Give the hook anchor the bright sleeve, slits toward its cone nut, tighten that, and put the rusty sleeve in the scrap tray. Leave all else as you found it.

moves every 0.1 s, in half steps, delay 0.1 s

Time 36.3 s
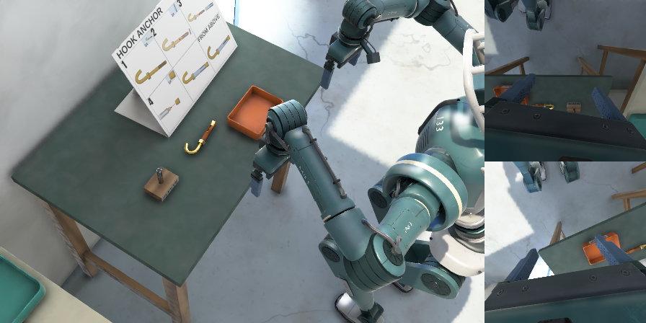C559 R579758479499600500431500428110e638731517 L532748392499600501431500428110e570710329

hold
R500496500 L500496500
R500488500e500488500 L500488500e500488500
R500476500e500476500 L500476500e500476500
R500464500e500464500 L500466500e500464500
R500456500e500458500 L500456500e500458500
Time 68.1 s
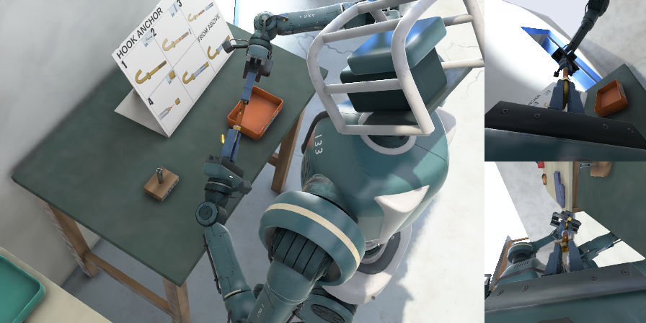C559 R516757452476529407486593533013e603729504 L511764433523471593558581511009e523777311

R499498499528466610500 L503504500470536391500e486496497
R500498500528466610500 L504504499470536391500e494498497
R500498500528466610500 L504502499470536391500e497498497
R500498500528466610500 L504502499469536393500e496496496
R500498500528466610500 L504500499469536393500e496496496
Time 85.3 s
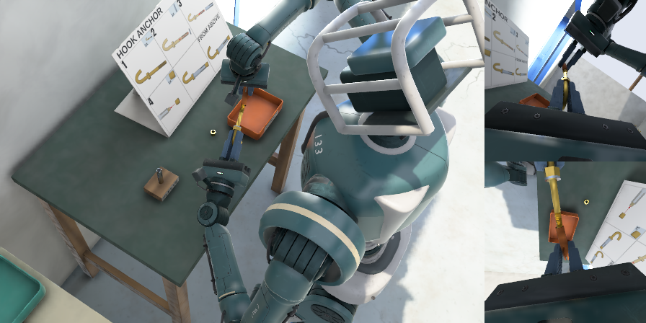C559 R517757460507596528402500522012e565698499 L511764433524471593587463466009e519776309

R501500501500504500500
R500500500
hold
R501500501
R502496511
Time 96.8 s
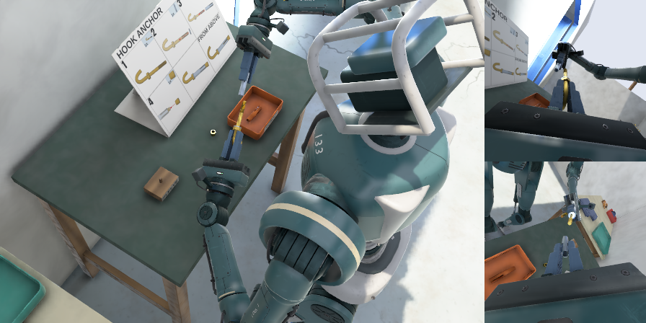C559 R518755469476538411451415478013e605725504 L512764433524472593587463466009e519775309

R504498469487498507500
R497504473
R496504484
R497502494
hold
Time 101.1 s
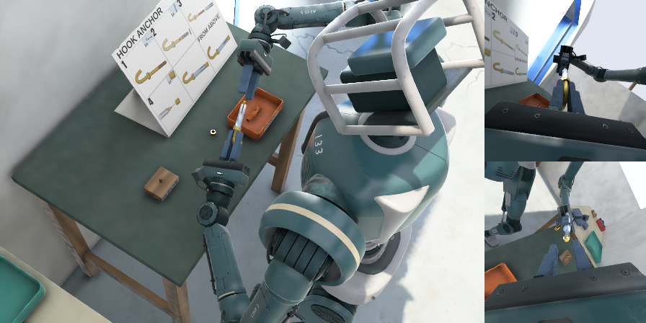C559 R516758458476535409451415480030e603728504 L512764433524472593587463466009e519776309

R469560507544518459500
R469566504548522458500e450474505
R467568506553524460500
R466566507552528462500
R466564507552530465500
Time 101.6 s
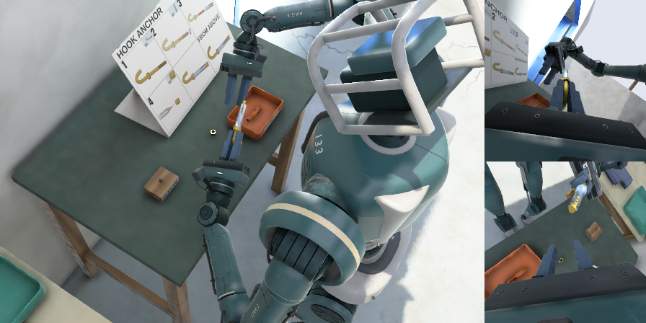C559 R508775461484578439419455463033e588721505 L512764433524471593587463466009e519775309

R467564509555532468500
R467564509556534473500
R468562510553534478500
R471562507545530483500
R477562505533522489500
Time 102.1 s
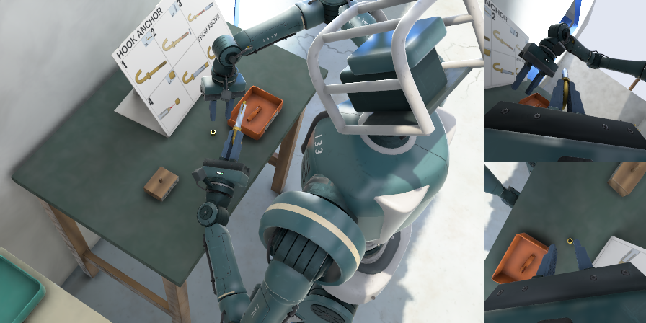C559 R500791463495598482404491475033e570720500 L512764433524471593587463466009e519775309

R484558504521514494500
R490548501511506498500
R496528498
hold
hold
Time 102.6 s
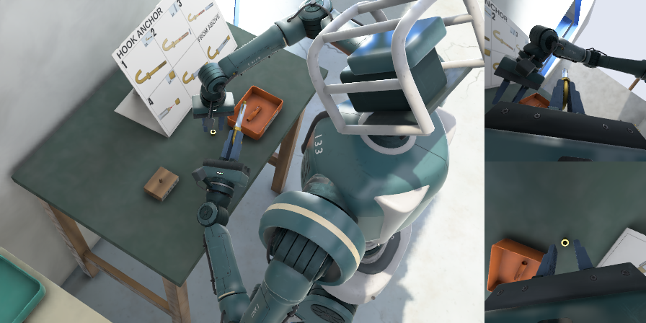C559 R495804464500600500401500486033e560724493 L512764433524472593587463466009e519775309

hold
R500510500500500500495
R501522501
R503528500
R500526500
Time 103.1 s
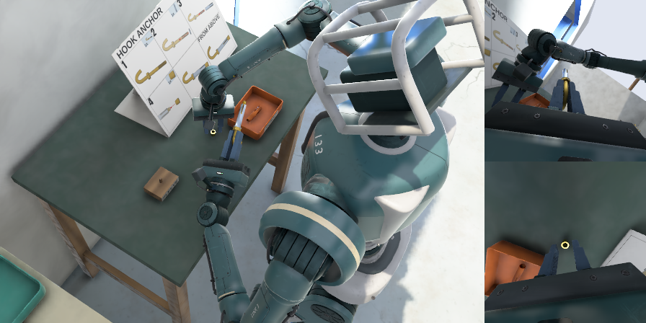C559 R496807464500600500401500486028e559725493 L512764433524472593587463466009e519775309

R500518500
R500512500
hold
hold
R500500500500500500472
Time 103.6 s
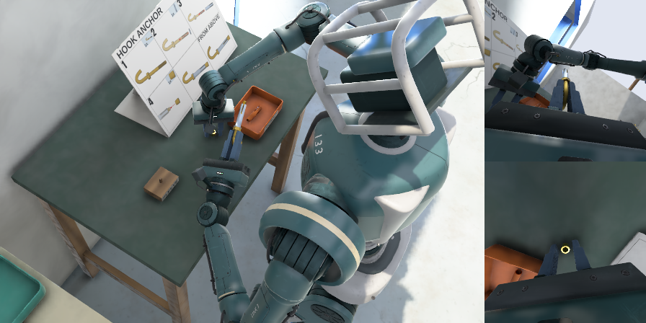C559 R496811464500600500401500486028e559728492 L512764433524472593587463466009e519775309

hold
hold
hold
hold
hold
R499480499497498500500
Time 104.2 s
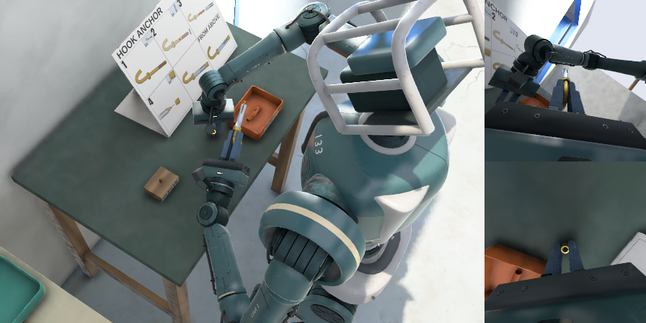C559 R496811464500600500401500486013e559728492 L512764433524472593587463466009e519775309

R499460499493496501500
R496442498484486506500
R495436494471476510500
R490430493458466517500
R489430491451460524500
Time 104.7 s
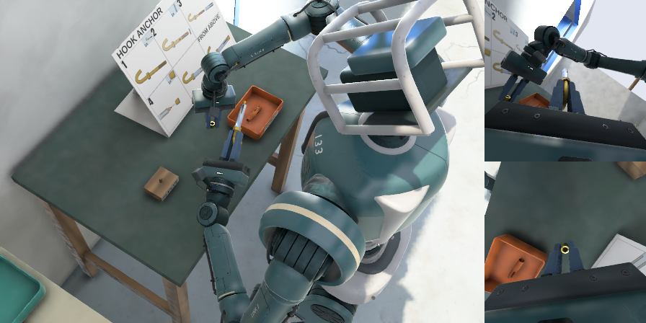C559 R495798462495599484404491473013e564724496 L512764433524471593587463466009e519775309

R495428491449458531500
R500426492448456535500
R517424492449458539500
R536424492450462543500
R558422492451466548500
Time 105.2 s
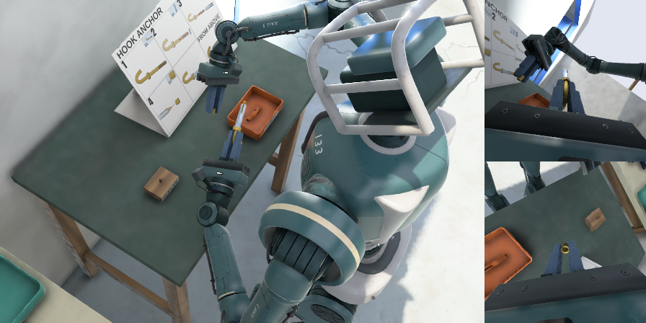C559 R497776460482573434432442454013e581727502 L511764433524472593587463466009e519775309

R572422493453470549500
R575426493456474549500e587508506
R570432493460478548500
R551450488469486537500
R535470482478490526500e536528489
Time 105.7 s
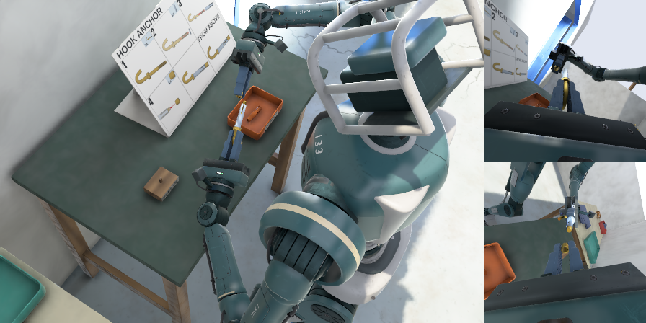C559 R515758458475535410473408472013e603729503 L512764433524472593587463466009e519776309

R515488478488494514500e516530488
R504500480
R499502487
R499502496500500500500
hold
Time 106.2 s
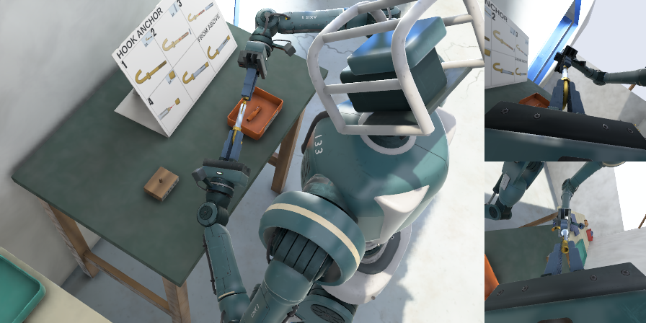C559 R516756455476529407480405476013e604733502 L512764433524471593587463466009e519775309

hold
R500502497
R499502496501500499500
R497502494
R496502493
R498502491
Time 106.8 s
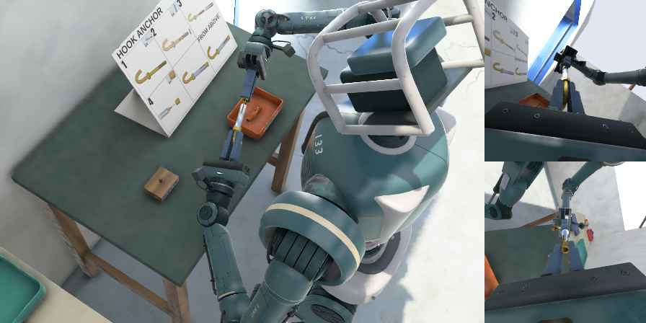C559 R516757454476529407479405476013e604734502 L512764433524472593587463466009e519776309

R499502493499500496500
R499502496494506479500
R500502497489514456500
R500500497482522427500
R500500497475528406500
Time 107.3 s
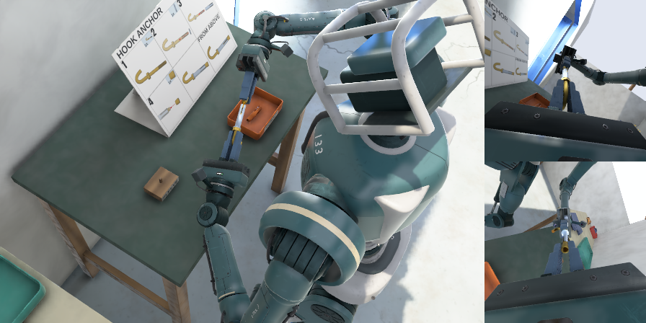C559 R516757453476529407457411483013e603733502 L511764433524471593587463466009e519775309

R500500497473532397500
R501500499474532401500e497476508
R501498504484520436500
R502498509494508476500
hold
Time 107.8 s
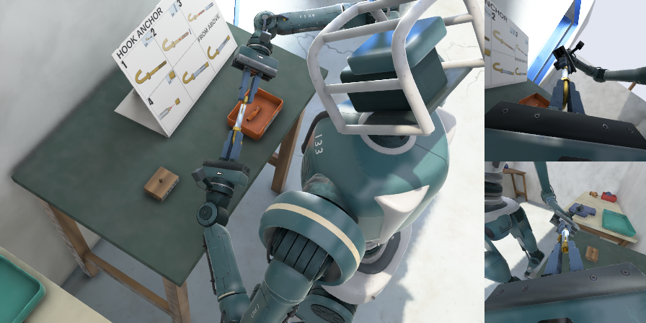C559 R516757453476529407408464512013e603728504 L512764433524471593587463466009e519775309

R501498507
hold
hold
R499500501
R497502497499502493500 L497502497501498507500
R499502496489514459500 L497500497511488541500
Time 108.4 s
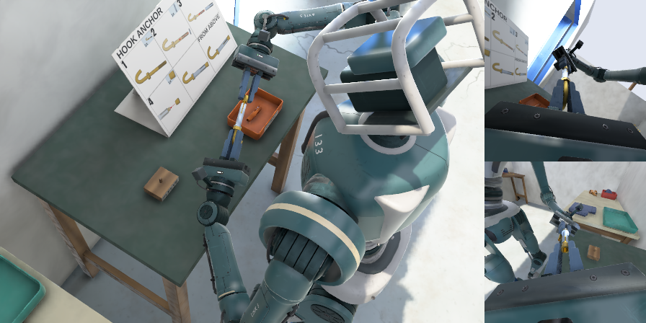C559 R516757453476529407407466513013e603728504 L511764433524472593588465467009e519775309

R500500497479526418500 L499500499520476577500
R501500499474530398500 L499498501525470594500
R500500500473532394500 L499498501527470597500
R499500499473534394500e493478507 L499498501529470599500
R500500500473534394500 L499498501527470597500
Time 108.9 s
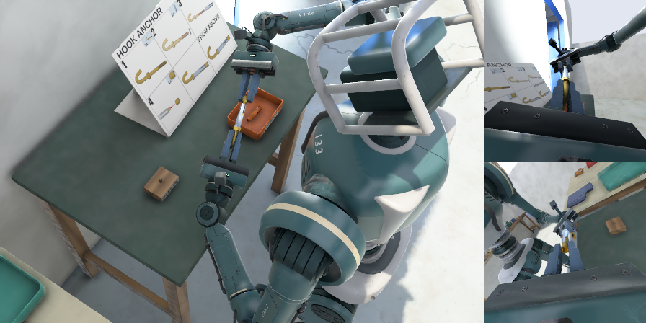C559 R516757453476529407422552536013e602724505 L511764433524472593588546491009e530779313

R500500500475532393500 L499496501526470599500
R499500499475532393500 L499496501526470599500e530506518
R499500499475534393500 L500496500527470600500
R499500499473534394500 L500498500527470597500
R500500500473534394500e491474505 L503496500527470597500
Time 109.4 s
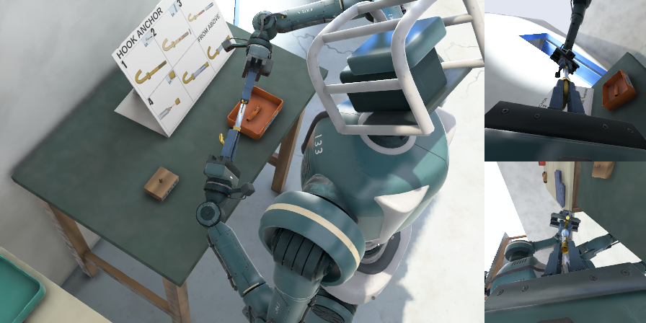C559 R516757453476529407513596527013e601719506 L510763433524472593515596525009e539781318

R500500500473532394500 L503496500526470599500
R499500499473532394500 L500496500527470600500
R499500499473532394500 L501498499526470599500
R500500500473534394500 L503498500526470599500
R500500500473532394500 L503496500526470599500
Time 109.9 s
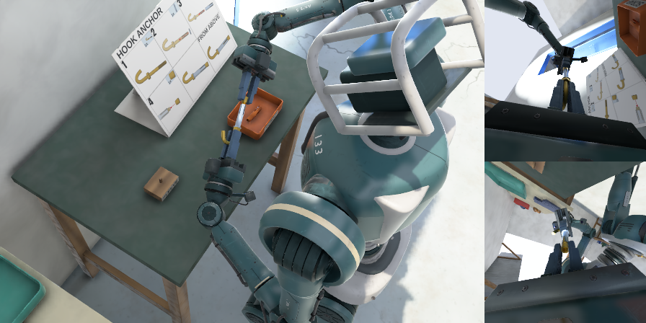C559 R516757452476529407585552494013e599715507 L511763433524472593436568536009e545781322

R500500500472532393500e486474502 L503496500527470600500
R499500499473532394500 L501498499527470597500
R499500499475532393500 L501498499527470597500e500498500
R501500499475532393500 L503500500526470599500e492500491
R501500499473532394500 L503500500527470600500
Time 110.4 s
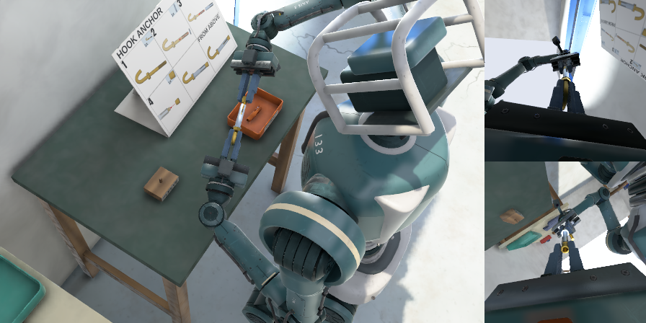C559 R515757452476529407577448463013e595707507 L511763433523472593405472516009e549781325

R501500499473532394500 L503500500527470600500e505500506
R500500500473532394500 L503500500526470599500e501500499
R499500499474530398500 L500500500523472593500
R499500499482522427500 L500500500517480566500e503500503
R500500500490512460515 L501500501510490537500
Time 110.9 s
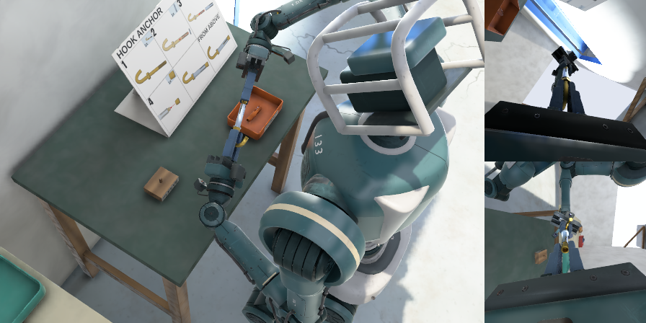C559 R515757452476529407501405470013e592702507 L512763432524472593453413486009e550781326

R501502499496506484509 L501502501504496516500
L500500500
R500500500
hold
hold
R500500500512486546500 L500498500491514454500
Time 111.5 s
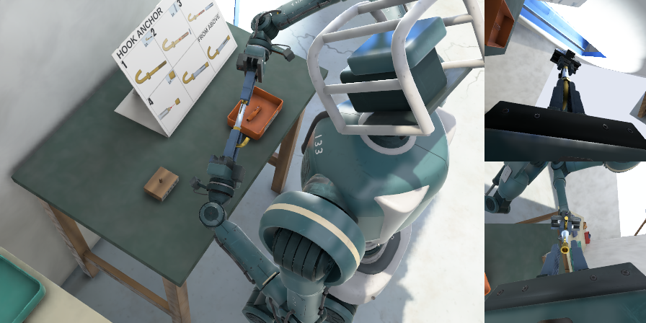C559 R515757452476529407490404473022e591701507 L512763433524472593463409482009e550781326

R500500500522472591500 L500498500478528409500
R501500501528466610500 L499498501472534390500
R500500500528466610500 L497498500470534391500
R500500500528466610500e511520500 L497498500472534390500
R500500500528466613500 L497498500470534388500
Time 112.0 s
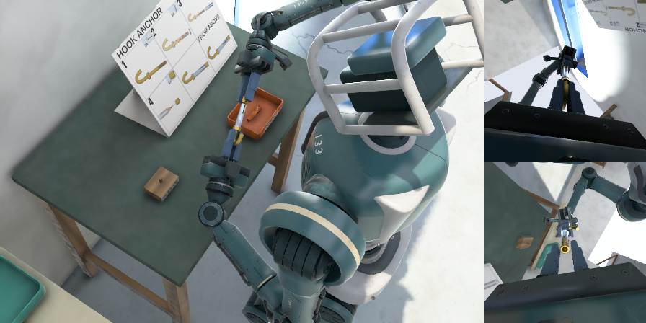C559 R515757452476529407569437463022e595708507 L511763433524472593407466514009e545781322

R500500500528466613500 L497498500470534388500e464496476
R501500499529466612500 L499500501471534388500
R500500500529466612500 L499502501471534388500
R500500500530466612500 L499502501472534387500
R500500500528466610500 L499502501472534387500e458492479
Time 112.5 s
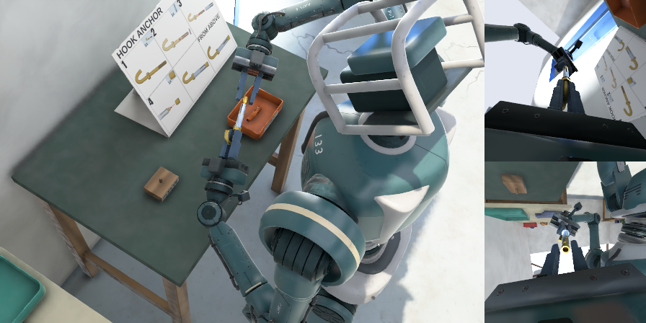C559 R516757452476529407592537488022e599714507 L511763433524472593434565537009e536780316

R500500500528466610500 L499502501472534390500
R500500500528464613500 L500502500471534388500
R500500500527466611500e506516497 L500502500472534390500
R500500500528466610500 L500502500472534390500
R500500500528466610500 L500502500472534390500e453486484
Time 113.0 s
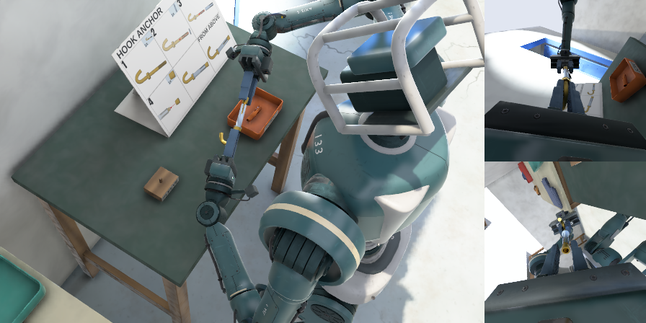C559 R516757452476529407515595526022e600719506 L511764433524472593533592519009e524777311

R500500500528466613500 L503500500472534387500
R500500500528466613500 L503502500472534387500e482492495
R500500500529466612500 L503500500472534390500e503500500
R500500500528466610500 L504500499472534390500e507502499
R500500500528466610500 L504498499472534390500e501500499
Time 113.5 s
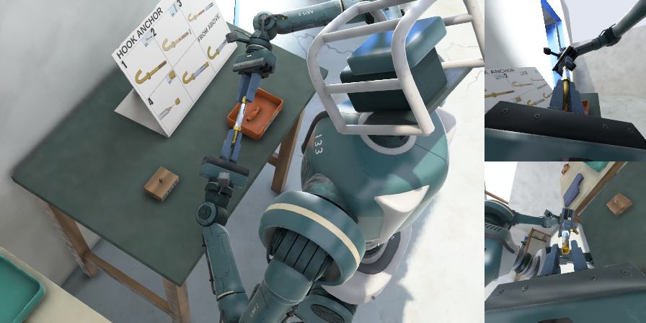C559 R516757452476529408427558537022e602724505 L511764433524472593595528484009e519775309

R500500500528466610500 L503498500472534390500e501500499
R501500499528464613500 L501498499471534388500e504500499
R500500500529464612500 L501498499471534388500e501500499
R500500500529466612500 L501498499471534388500e499500499
R500500500527466611500 L501496499472534387500e494498497
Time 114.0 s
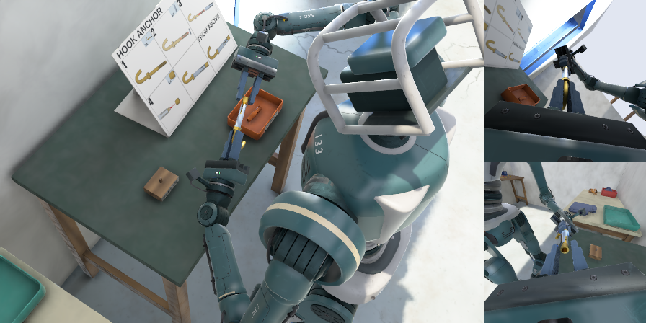C559 R516757452476530408414449506022e603730503 L512764433524472593554424463009e519775309

R500500500527466611500 L501496499471534388500
R500500500527468603477 L500498500473532397500
R499500499517480566500 L500498500483520434500
R499500499507492526500 L500498500
R500500500 L500500500499502496500
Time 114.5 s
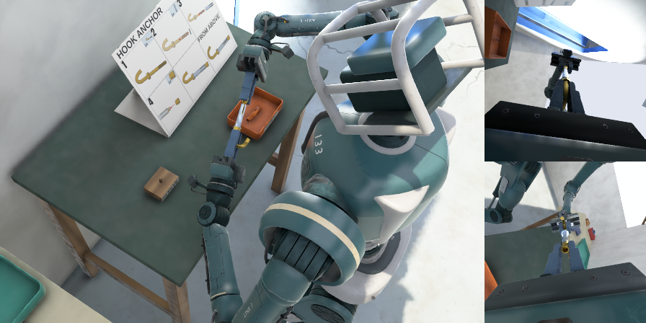C559 R516757452476529407479405476014e604735501 L512763433523472593473406478009e513773307

R500500500499502493500 L500500500501498507500
R500500500488514454500e498484507 L501500501512486546500
R500500500478526414500 L501500501522474586500
R500500500473532394500 L501502501528468604500
R500500497472534390500 L500502500530468609500
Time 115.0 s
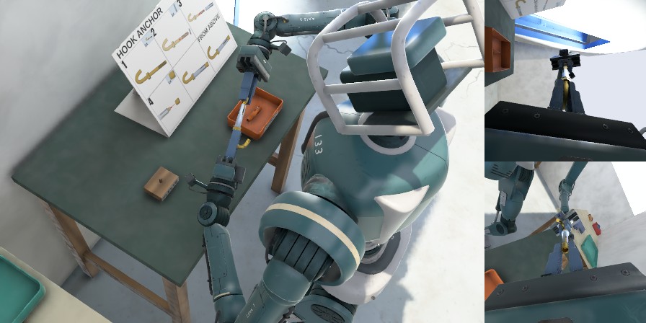C559 R516757452476529407440420491013e603732503 L512763433524472593516407468009e520776309

R499500499472534390500 L499502501530468609500
R500500500473534391500e495472510 L499502501530466609500
R500500500472534390500 L499500501530466609500
R500500500472534390500 L499500501530466609500
R500500500472534390500 L499500501528466610500
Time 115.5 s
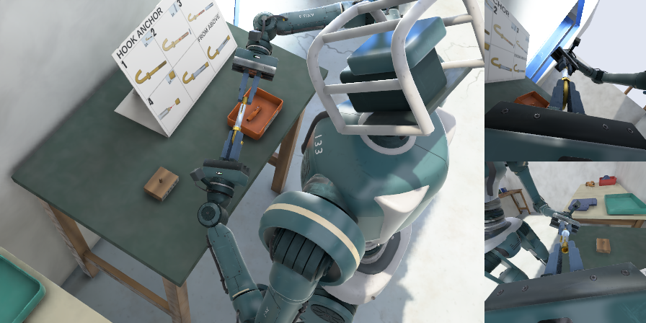C559 R516757452476529407403499525013e602727504 L511764433524472593588466467009e530779313

R500500500473534391500 L499498501530468609500
R499500499473534391500 L497498500530468609500
R499500499472534390500e491478505 L497498500530468609500
R500500500472534390500 L499496501530466609500
R500500500473534391500 L500496500530466609500
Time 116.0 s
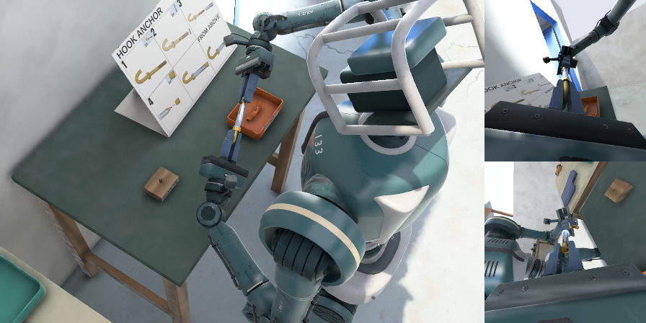C559 R516757452476529407471589535013e601721506 L510764433524472593570571503009e542781321

R500500500472534390500 L500496500529466612500
R500500500473534389500e488474505 L500496500529468612500
R499500499472532390500 L500496500528468610500
R499500499472534390500 L501496499529466612500
R500500500472534390500 L501496499530468609500e514498509
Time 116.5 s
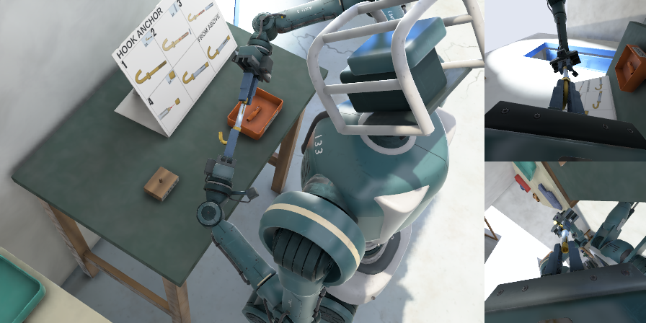C559 R515757452476529407568573505013e599715507 L510763433524472593473590534009e549781326

R500500500472534390500 L503496500530468609500e496498496
R499500499473532391500 L501498499530468609500
R499500499472532390500 L503498497530466612500e506500500
R500500500472534390500 L504498499530466609500e500500494
R500500500472534390500 L503500500530468609500
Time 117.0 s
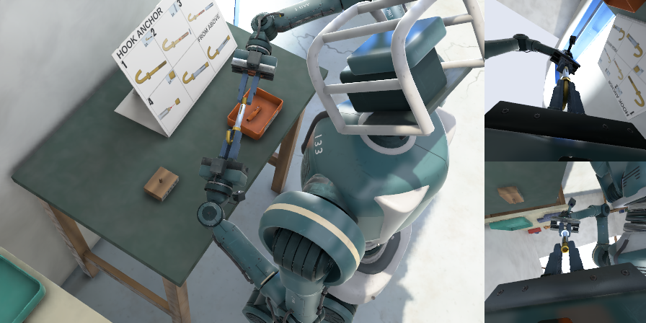C559 R515757452476529407593479470013e596709507 L511763433524472593405512528009e549781325

R500500500472534390500 L503500500530468609500e497500497
R500500500472534390500 L503500500530466612500e499500496
R501500499472532390500 L503500500529466612500
R501500499474530396500e479468498 L503500500528468604500e507500505
R500500500482522424500 L501502501520478574500
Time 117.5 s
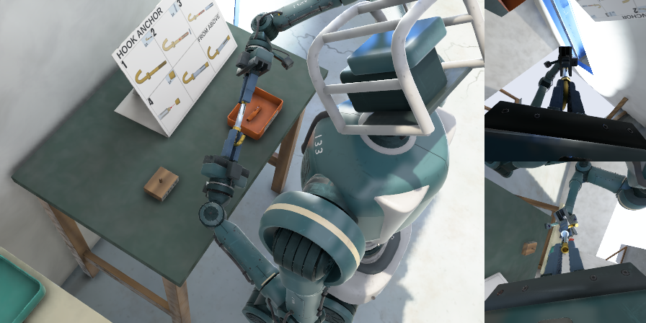C559 R515757452476529407528411465013e593704507 L512763433524472593431428496009e550781326

R499500499490512460515 L500500500511488539500
R499500499496506484509 L500500500504496516500
hold
R500500500500500500500 L500500500501500501500
hold
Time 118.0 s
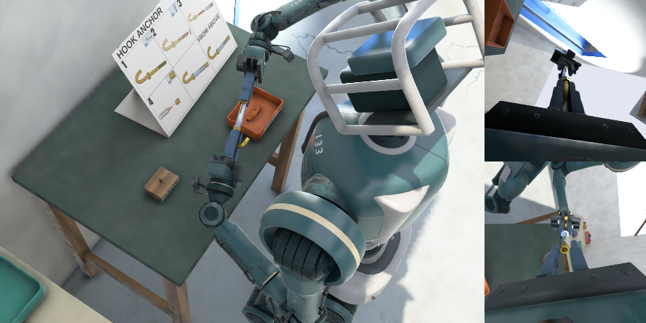C559 R515757451476529407489404473022e591701507 L512763433524472593462409482009e550781326

hold
hold
R500500500511486544500 L499498499489512456500
R500500500522472586500 L499496499477526413500
R501500501526468604500 L500496500473532397500
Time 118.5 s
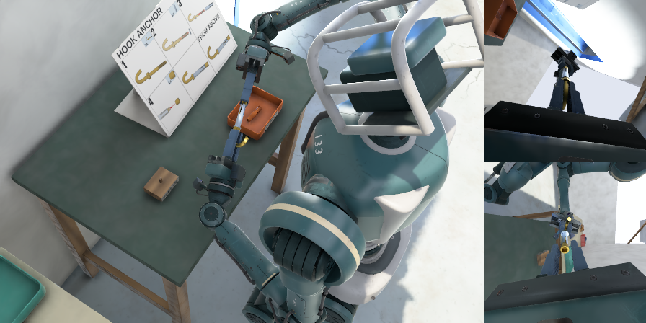C559 R515757451476529407512406467022e591702507 L512763432524472593443419490009e550781326

R500500500527468606500 L499496501474532396500
R501502499527468606500e514522501 L497500500473532394500
R500500500527468606500 L497500500473532394500
R500500500527468606500 L496500501473532394500e464498479
R500500500527468606500 L499500501473534394500
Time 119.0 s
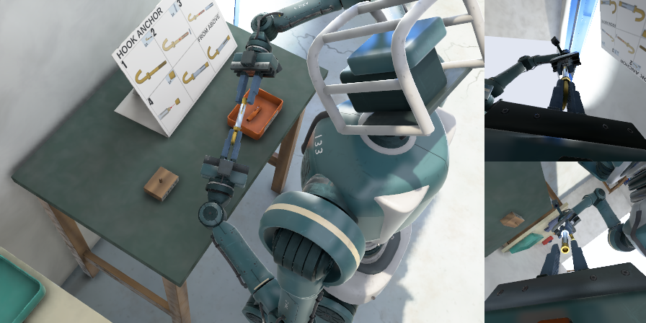C559 R515757452476529407593479469022e596710507 L511763433523472593405512528009e542781320

R500500500527466606500 L497500500473534394500
R500500500527466606500 L497500500473532394500
R500500500527468606500e509520498 L499502501472532393500
R500500500527468606500 L501502501473534394500
R500500500527468606500 L500502500473534394500e455490481
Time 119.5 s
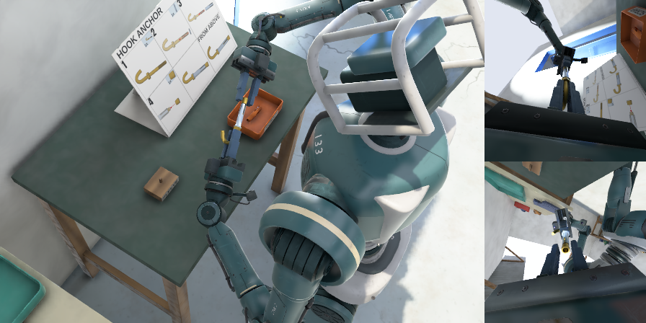C559 R515757452476529407571570504022e599716507 L511763433524472593470589535009e532779315

R500500500525468607500 L499502501473532394500
R500500500527468606500 L500502500472532396500
R500500500528466607500e506514497 L503502500473532394500
R500500500528466607500 L503502500473532394500
R500500500525468607500 L500502500473532394500
